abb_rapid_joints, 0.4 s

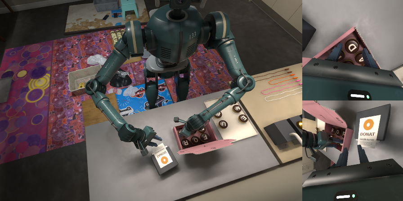R joints 53 48 -57 89 97 -67 -3, 516 -168 165, 11 64 -76, 54 -68 -50, 30. L joints 70 15 -93 79 81 -75 -69, 452 7 65, -11 -11 -99, -74 68 0, 61. Torso joints 423. Base. Camera 688 -209 946, -48 5 -88, 14 99 -2
T_ROB_R: MoveAbsJ [52.9,48.1,-56.7,88.9,97.3,-66.6,-3.1], vmax, fine, tool0;
T_ROB_R: g_MoveTo 30.0;
T_ROB_L: MoveAbsJ [70.4,15.1,-92.9,78.8,81.2,-75.4,-68.5], vmax, fine, tool0;
T_ROB_L: g_MoveTo 61.0;
Set_torso [423.3];
Set_base [0.0,0.0,0.0];

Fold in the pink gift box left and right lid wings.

T_ROB_R: MoveAbsJ [57.9,32.4,-53.9,65.7,102.8,-75.6,-46.5], vmax, fine, tool0;
T_ROB_L: MoveAbsJ [74.0,26.7,-87.1,89.8,87.7,-79.0,-65.6], vmax, fine, tool0;
T_ROB_L: g_MoveTo 30.0;
Set_base [-0.1,0.1,0.0];
